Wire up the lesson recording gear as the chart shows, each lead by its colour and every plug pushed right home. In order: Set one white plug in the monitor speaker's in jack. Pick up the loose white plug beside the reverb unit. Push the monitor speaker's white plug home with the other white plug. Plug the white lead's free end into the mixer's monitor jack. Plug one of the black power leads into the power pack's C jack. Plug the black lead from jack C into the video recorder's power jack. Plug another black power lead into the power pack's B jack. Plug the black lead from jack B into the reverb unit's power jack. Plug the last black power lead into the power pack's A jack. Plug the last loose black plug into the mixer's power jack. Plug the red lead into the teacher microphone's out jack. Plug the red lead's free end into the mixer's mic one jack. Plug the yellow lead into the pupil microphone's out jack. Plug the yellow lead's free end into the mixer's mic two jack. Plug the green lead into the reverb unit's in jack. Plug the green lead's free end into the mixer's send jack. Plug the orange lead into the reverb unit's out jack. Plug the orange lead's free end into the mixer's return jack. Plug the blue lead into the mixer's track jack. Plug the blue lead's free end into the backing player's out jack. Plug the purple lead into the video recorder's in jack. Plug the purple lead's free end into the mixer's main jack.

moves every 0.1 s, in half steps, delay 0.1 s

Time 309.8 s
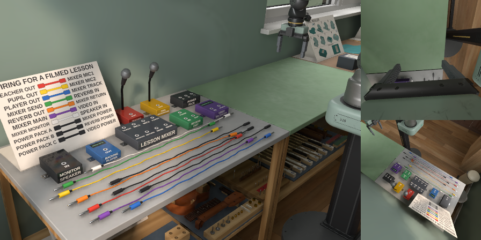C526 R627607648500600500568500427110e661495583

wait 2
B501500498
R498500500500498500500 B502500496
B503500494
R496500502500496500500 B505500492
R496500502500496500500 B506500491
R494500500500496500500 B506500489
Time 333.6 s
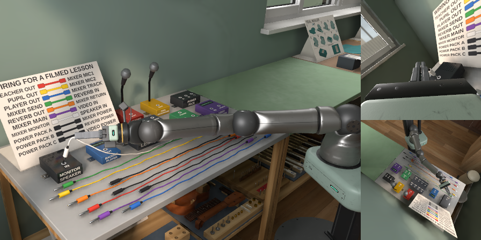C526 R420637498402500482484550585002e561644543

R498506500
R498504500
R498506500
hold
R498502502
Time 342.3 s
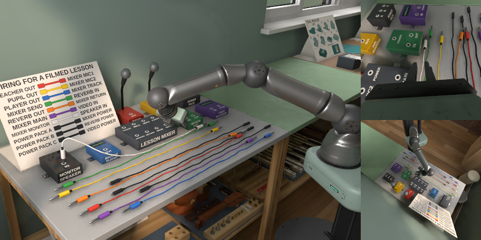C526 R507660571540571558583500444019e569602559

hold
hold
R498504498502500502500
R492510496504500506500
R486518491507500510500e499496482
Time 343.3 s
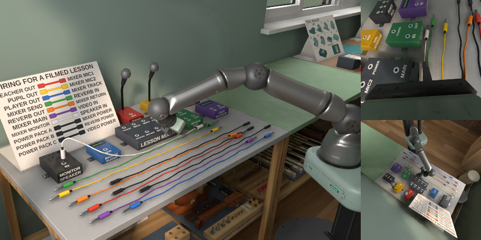C526 R503668568532570564582513444008e568602553

R502512500498500498500
R502506498496500494500
R504502498494500492500
R510502499493500490500
R518502503493502490500
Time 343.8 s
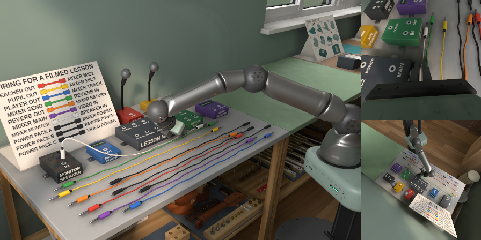C526 R505670568536571561582506443008e568604554

R522502505492502492500
R526500509494500494500
R527500513
R529500518500498498500
R529500518500496500500
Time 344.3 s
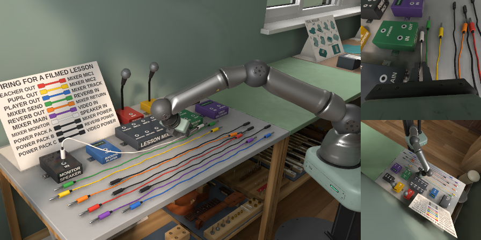C526 R512670571540571558583500444008e571599559

R527500517500494500500
R525498519500494500500
R523498519500494500500
R521500521500494500500
R517500519500494500500
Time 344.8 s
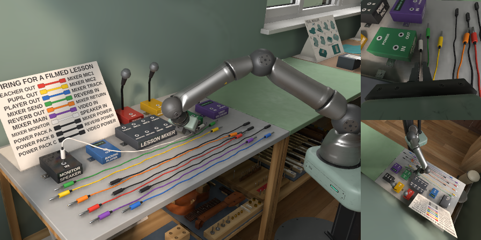C526 R518670576536571561586500449008e576591564

R511500515
R507500510500498500500
hold
hold
hold
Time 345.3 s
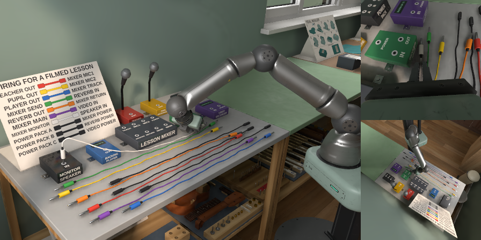C526 R520670579535571561587501450008e577589566

hold
hold
R500500500500500500492
hold
hold
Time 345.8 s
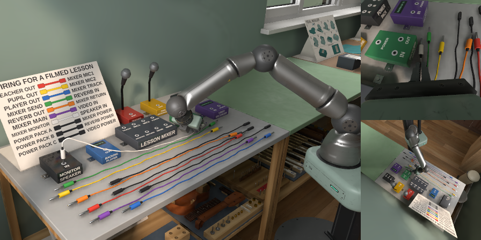C526 R520670579535571561587500450002e577589566

hold
R500500498
R498500494
R495500488500498500500
R491500482
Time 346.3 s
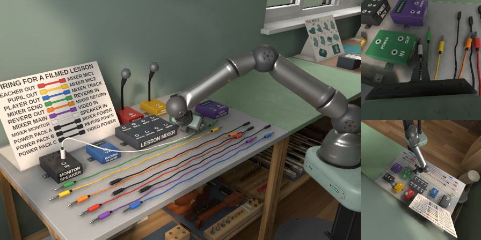C526 R520670578535571562587501451002e577589566

R491500476500496500500
R489502471
R489500471500496500500
R491500478
R495500484500498500500
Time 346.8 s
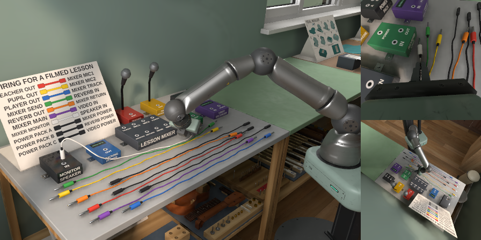C526 R517670570533571563589500454002e575591561

R496500492
R498500498500500500510
hold
R500500500
hold
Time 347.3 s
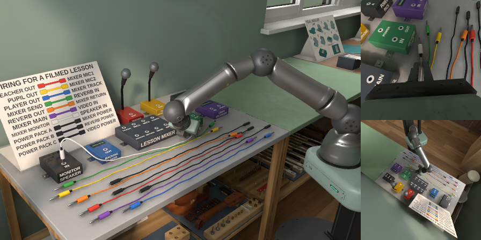C526 R516670569532571563589500454012e575591560

hold
R502500502504500498500
R502500504510500495504
R502500506517500491500
R504498508521500487506
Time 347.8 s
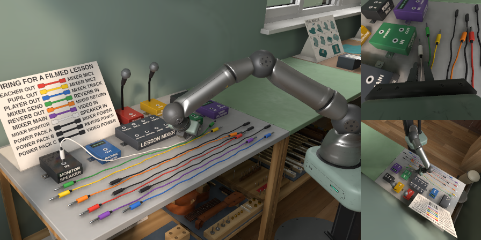C526 R517670570535565568589500454016e573593558

R506498508523500487500e482522463
R506498508525500487500e486518453
R504498506521500489500e488516459
R502498504514500493500
R502500502508500496500
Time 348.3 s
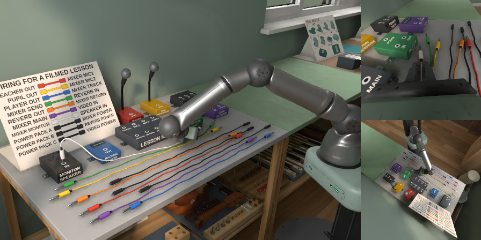C526 R518670572541547578589500454020e570598549

hold
hold
hold
hold
hold
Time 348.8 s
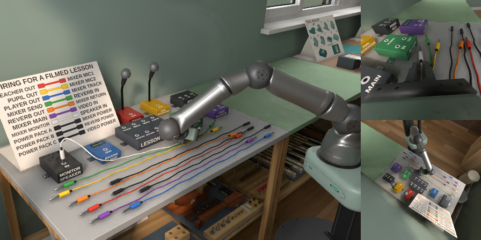C526 R518670572541546579589500454020e569599548

R502500506500498500500e504492492
R505500512e506486492
R511498517500498500500e508482496
R513498523e510480503
R513498523e510482507
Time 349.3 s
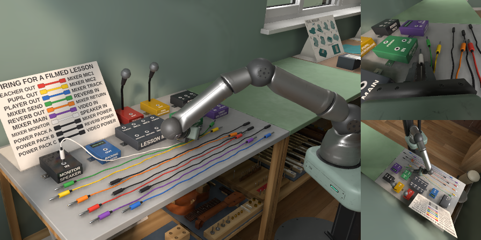C526 R520670576540545580589500455020e571595547

R513500525
R513502523
R511502521
R507504516
R503506510
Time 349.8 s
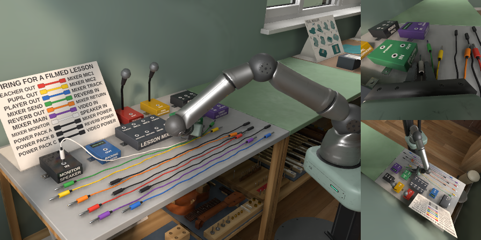C526 R523670582540545579589500455020e573592550

R502504504
R502504502500498500480
hold
R502504502500500500500
hold
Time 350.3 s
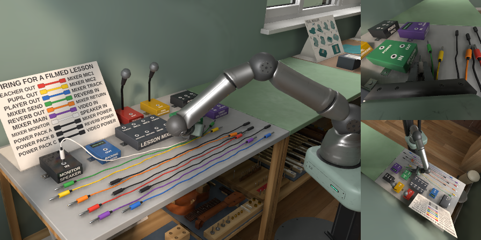C526 R523670582540545580590500455013e573592550

hold
hold
R500492504
R500478504502498498500
R498454502506492494500
R496436500511484491500
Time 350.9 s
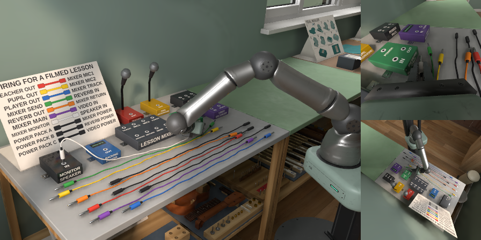C526 R523665583539543582591499458013e574589549

R498424502515480485500
R496418504517476483500
R492418502519474481500
R490420499521472481500
R482424493521472481500
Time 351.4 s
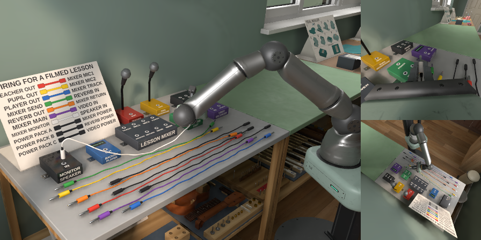C526 R521643583523523594597489479013e581579544

R475424487519474481500e521476485
R465432478519474481500e515486485
R457440474521474481500
R448452467521472481500
R440462463519472481500
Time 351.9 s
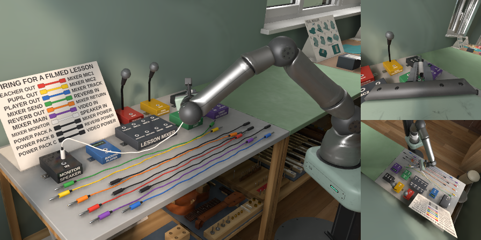C526 R511626577500503600596474500013e584576539

R436474459519472481500
R434484457521472481500
R432490452521472481500
R432494452519472481500
R432496452519472483500
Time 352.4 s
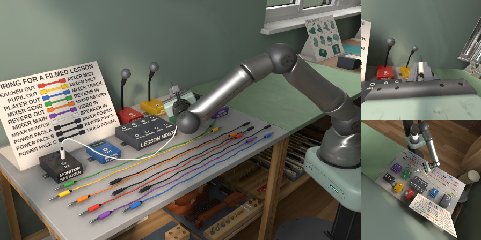C526 R493621564474486596587455517013e581581531

R432498452519472481500
R432500452519472481500
R432498452519472481500
R431498450519472481500
R432498450519470481500
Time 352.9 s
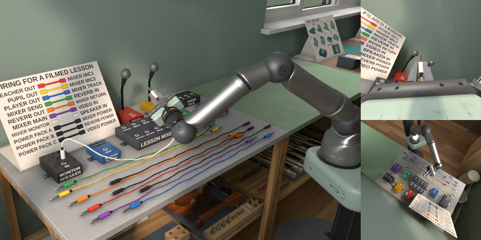C526 R474620550448477582572436528013e578586526

R432500450519470481500
R432500450519472481500
R433502448519472481500
R435502449519472481500
R434500451519472481500
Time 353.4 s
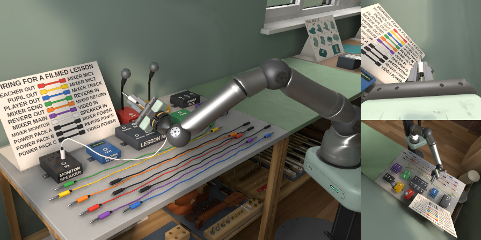C526 R456620536424475560551419530013e576591524

R434502451519472481500
R434504451519472481500
R435502449517470479500
R434504451517470479500
R436504451519472481500
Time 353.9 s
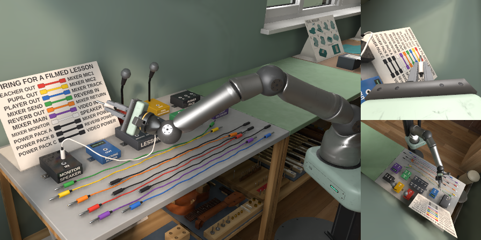C526 R438620522408482534527407524013e573597523

R437508449519472481500
R438512451519472481500
R446526457519472481500
R456542462517472481500
R469558472517472481500
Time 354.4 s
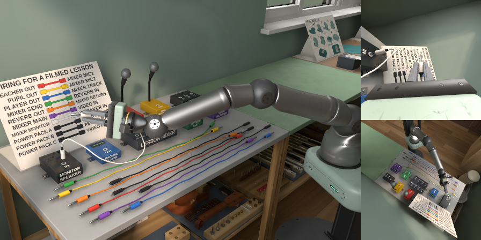C526 R423626508400495507506401510013e567610524

R483570485517474481500
R492574494513480485500
R498570496509486490500
R498552500
R500532502500498498500
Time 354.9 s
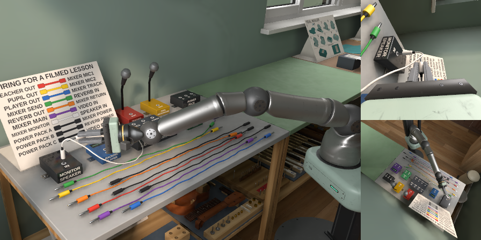C526 R420644506401506491494400499013e564617529

R500516500
hold
R500500500
hold
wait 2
R498500500
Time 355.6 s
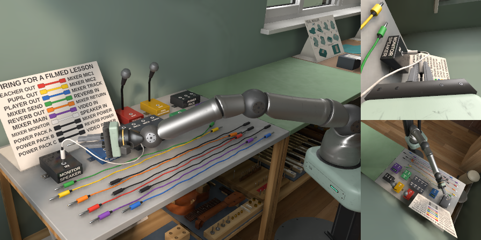C526 R420646506401507491493400499013e564618529

R494502498
R490504495
R490508495
R492506498
R492506496
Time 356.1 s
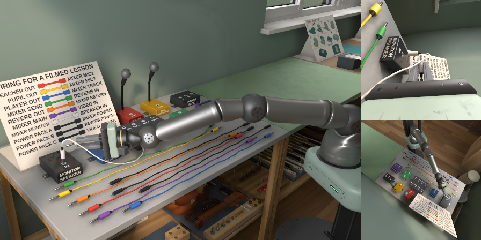C526 R419647505401507491493400499013e563624528

R494506496
R498512498
R500512500
R500514500
R500518500
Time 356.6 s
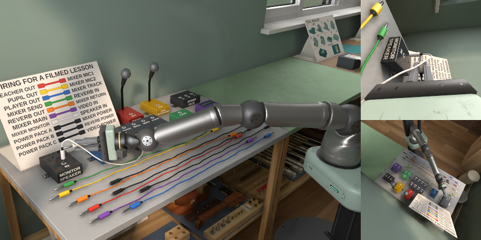C526 R418649504401506491494400499013e563628527

R500520500
R500522500
R500518500
R500522500
R502526500
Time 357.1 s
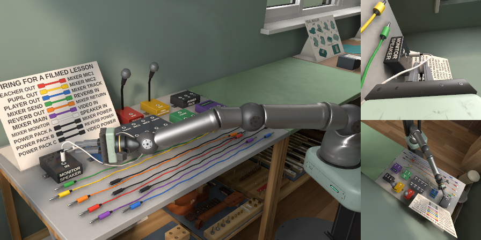C526 R417651505401504491496400500013e563631527

R502530500
R500534498
R500536498
R502540498
R502532500
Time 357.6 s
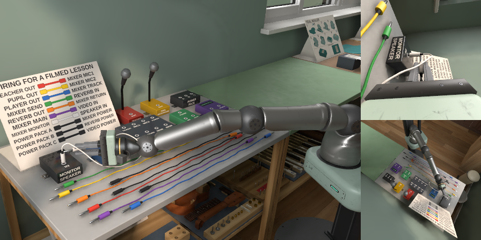C526 R417653504400503491497400500013e563633527

R500530500
R500534500
hold
R502534500
hold
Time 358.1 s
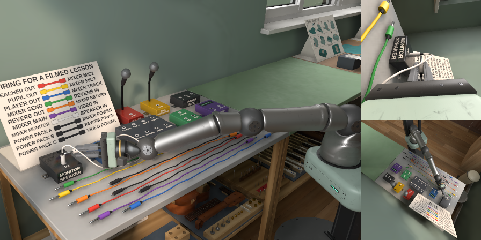C526 R417654505400501491499400501013e562635528

hold
hold
hold
hold
hold
